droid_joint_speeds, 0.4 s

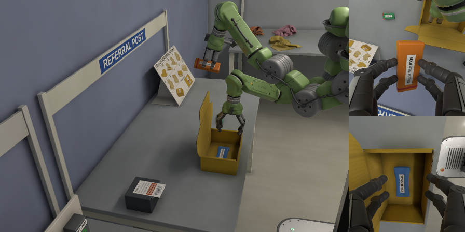R joints -18 -11 72 53 126 140 -36, 506 -57 930, 8 2 -100, -100 0 -8, 72, tips 18 -44 146, 18 44 147, -18 44 147, -18 -44 146. L joints -30 52 56 26 120 147 68, 618 -115 1240, 32 -19 -93, -8 97 -22, 35, tips 18 27 145, 18 -24 145, -18 -25 145, -18 28 147. Torso joints 719. Base. Camera 372 1283 1763, 25 -83 -49, -96 -26 -6

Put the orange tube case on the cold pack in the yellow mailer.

[0.59, -0.33, 0.21, 0.14, 0.05, -0.07, -0.64, 0.43, 0.000, 0.000, 0.000, 0.000, 0.000, 0.000, 0.000, 0.000, 0.000, 0.000, 0.000, 0.000, -0.01, -0.25, 0.23, 0.08, -0.07, 0.05, -0.05, 0.84, 0.000, 0.000, 0.000, 0.000, 0.000, 0.000, 0.000, 0.000, 0.000, 0.000, 0.000, 0.000, 0.000, 0.000, 0.000, 0.000]
